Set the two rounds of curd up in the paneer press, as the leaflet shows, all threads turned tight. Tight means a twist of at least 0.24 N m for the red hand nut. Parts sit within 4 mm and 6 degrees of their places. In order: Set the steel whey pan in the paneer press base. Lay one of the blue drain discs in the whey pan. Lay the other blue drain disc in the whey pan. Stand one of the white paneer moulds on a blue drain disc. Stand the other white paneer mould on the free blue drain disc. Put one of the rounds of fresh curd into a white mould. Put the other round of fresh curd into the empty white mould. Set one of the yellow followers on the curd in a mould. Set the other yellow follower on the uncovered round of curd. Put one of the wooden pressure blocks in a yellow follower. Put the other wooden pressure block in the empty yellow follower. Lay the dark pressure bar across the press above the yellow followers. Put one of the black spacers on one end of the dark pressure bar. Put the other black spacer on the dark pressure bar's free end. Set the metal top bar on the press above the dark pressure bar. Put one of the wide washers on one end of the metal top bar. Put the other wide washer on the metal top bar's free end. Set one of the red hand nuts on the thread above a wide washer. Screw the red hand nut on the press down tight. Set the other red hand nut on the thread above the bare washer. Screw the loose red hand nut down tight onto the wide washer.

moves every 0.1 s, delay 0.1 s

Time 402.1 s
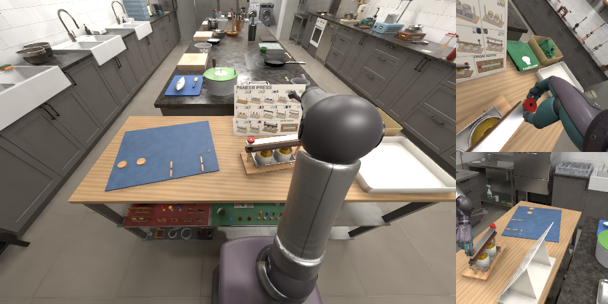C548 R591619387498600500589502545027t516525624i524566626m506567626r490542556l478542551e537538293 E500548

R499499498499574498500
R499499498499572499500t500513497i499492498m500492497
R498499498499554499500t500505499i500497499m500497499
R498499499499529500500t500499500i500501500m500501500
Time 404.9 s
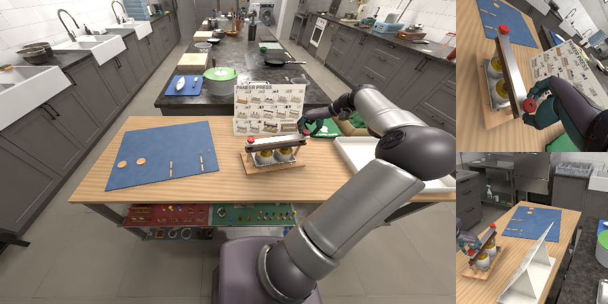C548 R590619386500600500421500562033t515520624i524568625m506568625r490540566l479539559e581551292 E500548

R501500498501570500500t501513498i499493499m500495498r500500497l500500498
R501500498501568500500t501518496i499491498m500493497
R501499498501564499500m499492497r500500497l501500497
R501499498501559499500t502515496i499492498m499490497r500500497
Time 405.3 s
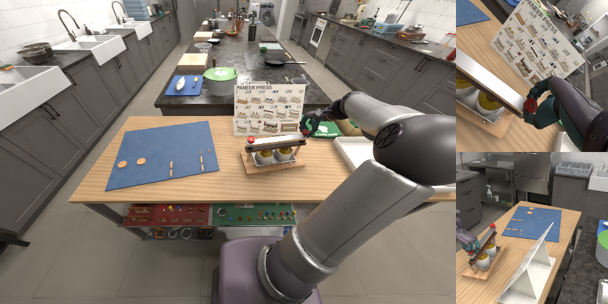C548 R590619387500600499474501597028t515524624i523566625m507568625r490540564l479539558e564540284 E500548

R501499498501555499500l501501498
R501499498501553499500t502514497r500500497l500500498
R501499498501552499500l500500498
R501498498501553499500i499491498r500501497l500500498
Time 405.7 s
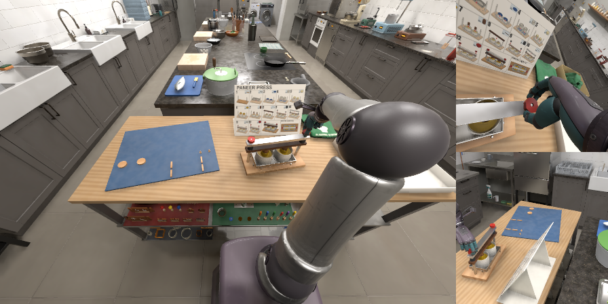C548 R590619386499600499538501593027t515525624i524566625m506568625r490540561l479540555e548536285 E500548

R501499498500558499500
R501499498500565498500r500501498l500501498
R501499498499570498500
R500499498499573498500e478532558
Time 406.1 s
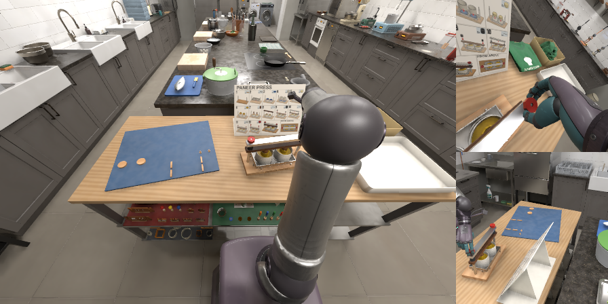C548 R590619387498600500588502548027t516525624i524566625m506568625r490541558l478540553e537538293 E500548

R500499497499575498500t500514497r500501499l500501499
R499499497499574499500t499513497i498492498m500492497
R499499498499558499500t500506499i499497499m500496499
R498499498499535500500t501500500i500501500m500501500r500499501l500499501
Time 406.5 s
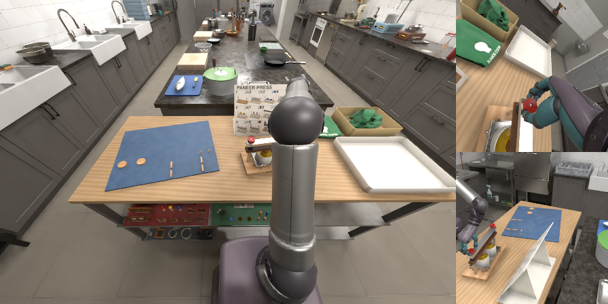C548 R591619386500600501595501470027t516524624i524565625m506567625r490541557l478541551e531549311 E500548

R498499498499500500500t500498500i500503500m500503500
R499499498500467500500t500496500i500504500m500504500
R500499498500444500500t499493500i500508500m500507500r500500502l500500502
R500499498500431500500i500507500r500500504
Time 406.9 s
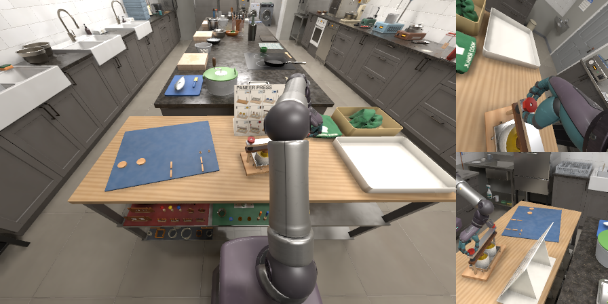C548 R591619386500600500589500454033t516522624i524569625m506570625r490540558l478541552e531553315 E500548

R499500499500426500500t499498500i500504500m500503500r500499504l501499505
R499500499500425499500r500500505
R499499499501429499500r500500504l500500503
R499498499501436499500l500500502
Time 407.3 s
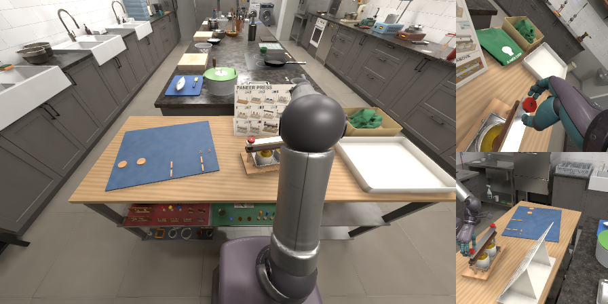C548 R591619386498600499596502527043t515518624i524575625m506576626r490540563l478540557e534540298 E500548

R499498499502441499500r500500502
R500498499502445499500
R501497499502447499500l501500501
R502497499502447499500
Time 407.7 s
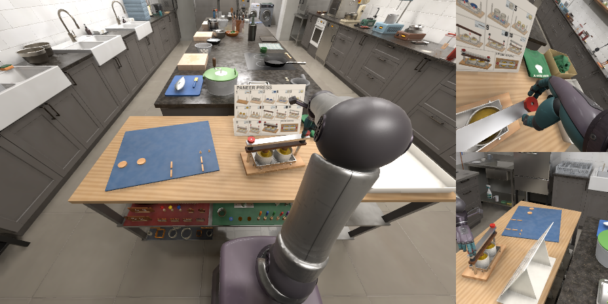C548 R590620386499600498558502581043t515518624i524575625m506576626r490540566l478540559e544536287 E500548

R501496500503445500500
R501496500503442500500
R501497500503437501500
R501497500502432501500t500501500i500499500m500498500
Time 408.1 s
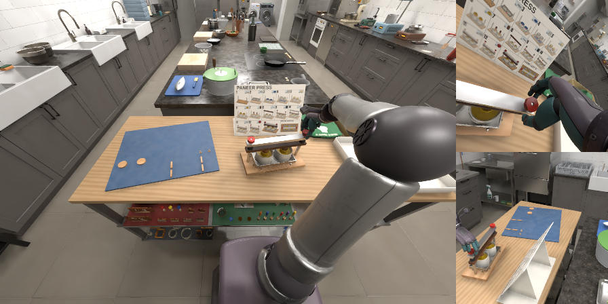C548 R590620386500600498503502600043t515518624i524575625m506576626r490540566l479540559e559538284 E500548

R501497500502428501500t500505500i500495500m500494500e565539523
R501497499502426501500
R502498498502439501500t500505500i500495500m500494500
R502499498501461501500t500501500i500495500m500494500
